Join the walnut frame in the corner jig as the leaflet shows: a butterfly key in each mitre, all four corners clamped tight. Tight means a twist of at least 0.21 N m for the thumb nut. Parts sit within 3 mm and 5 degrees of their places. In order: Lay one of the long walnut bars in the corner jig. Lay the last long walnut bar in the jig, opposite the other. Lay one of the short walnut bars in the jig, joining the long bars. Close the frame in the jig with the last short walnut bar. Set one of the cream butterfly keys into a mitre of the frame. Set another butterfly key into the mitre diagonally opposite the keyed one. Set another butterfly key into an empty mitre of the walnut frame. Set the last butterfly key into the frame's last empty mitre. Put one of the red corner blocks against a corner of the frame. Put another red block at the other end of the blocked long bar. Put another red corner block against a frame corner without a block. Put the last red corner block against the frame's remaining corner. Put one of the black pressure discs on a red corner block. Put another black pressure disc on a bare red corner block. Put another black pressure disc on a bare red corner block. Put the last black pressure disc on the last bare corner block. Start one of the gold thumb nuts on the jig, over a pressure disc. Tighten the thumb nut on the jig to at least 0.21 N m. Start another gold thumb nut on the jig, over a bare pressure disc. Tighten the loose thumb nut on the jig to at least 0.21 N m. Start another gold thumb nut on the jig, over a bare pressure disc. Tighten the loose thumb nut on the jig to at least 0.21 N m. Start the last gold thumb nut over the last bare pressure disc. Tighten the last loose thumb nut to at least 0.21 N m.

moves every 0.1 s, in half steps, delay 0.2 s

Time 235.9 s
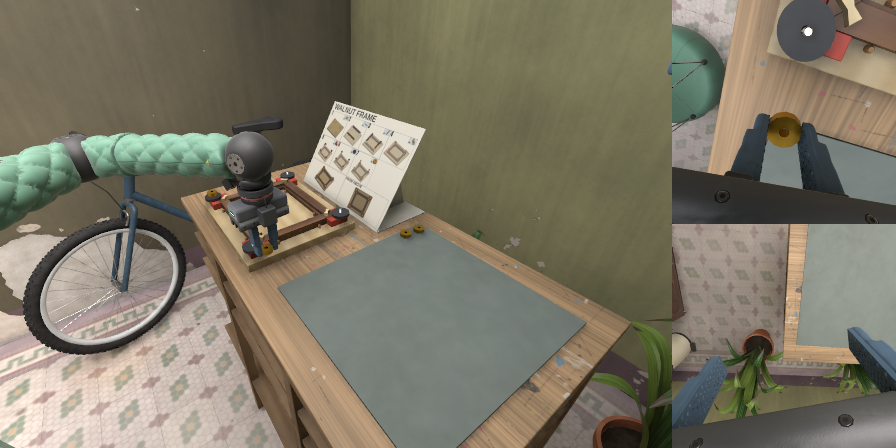C533 R581514312500600500423500564110e576513198 L456611398500600499570500572027e335570433

L462508542e460496490
L483504519502498501500
hold
L499498498500500500500
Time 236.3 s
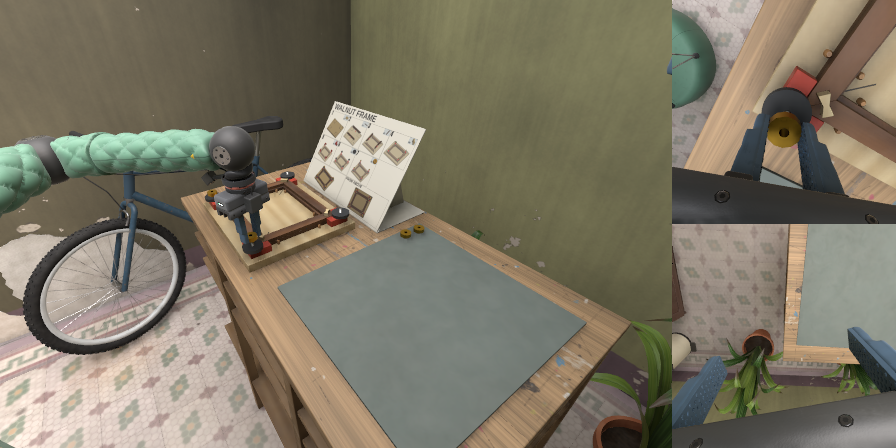C533 R581514312500600500423500564110e576513198 L447612408500600500560500580027e324568431

hold
hold
L499498498
L501500498
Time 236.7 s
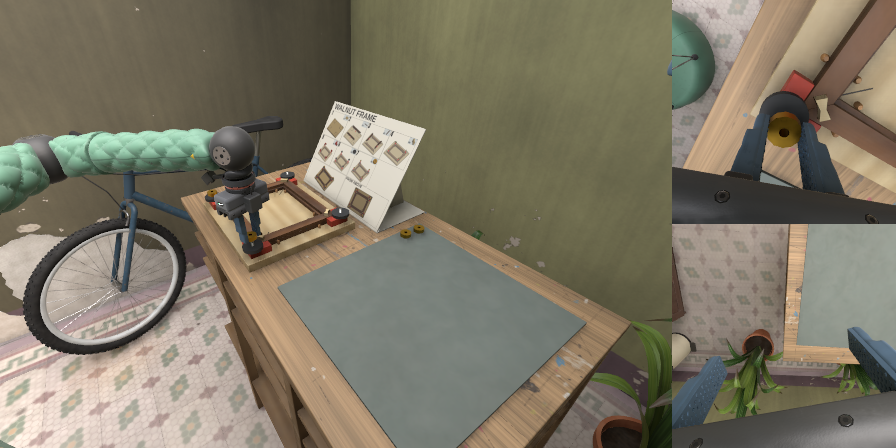C533 R581514312500600500423500564110e576513198 L447612408500600500560500580027e323569431

L500504500
L498506501
L498506499
L498506499
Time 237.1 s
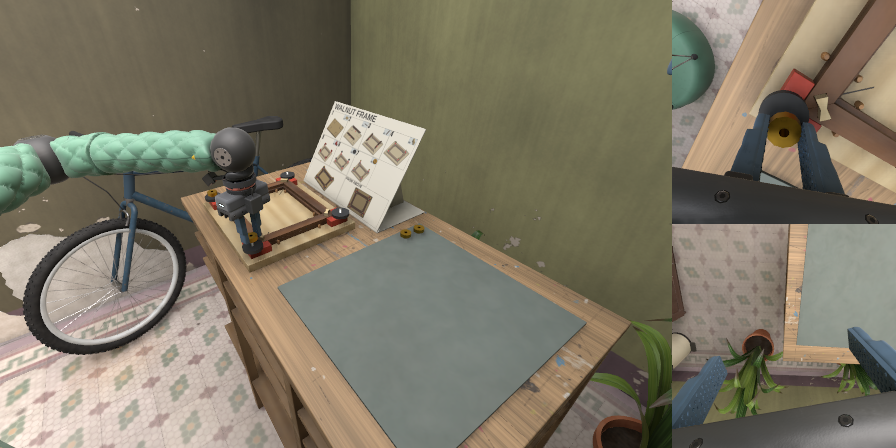C533 R581514312500600500423500564110e576513198 L448614408500600500560500580027e324569431

L498508499
L498508499
L498498499
hold
